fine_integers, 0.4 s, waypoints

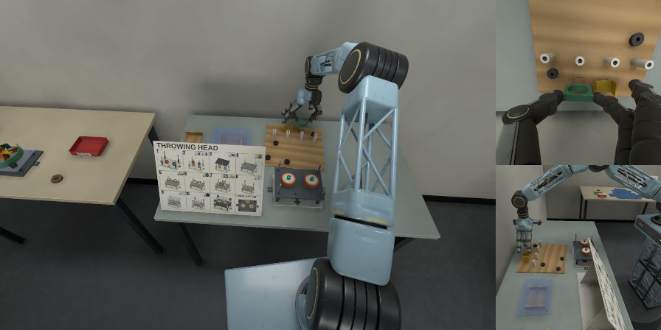R 901 -202 924, 0 1 -100, 25 97 1, 51, tips 0 -39 176, 30 97 175, 0 36 178, -30 103 174. Base. Camera 16 194 1714, 61 -8 -79, -12 -99 0
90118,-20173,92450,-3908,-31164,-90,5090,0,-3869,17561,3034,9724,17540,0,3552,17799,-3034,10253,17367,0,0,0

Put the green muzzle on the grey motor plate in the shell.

81915,-17642,97222,-4085,-31107,-106,3687,0,-3042,17382,3034,9479,17612,0,2393,17553,-3034,10861,16979,-26,0,1
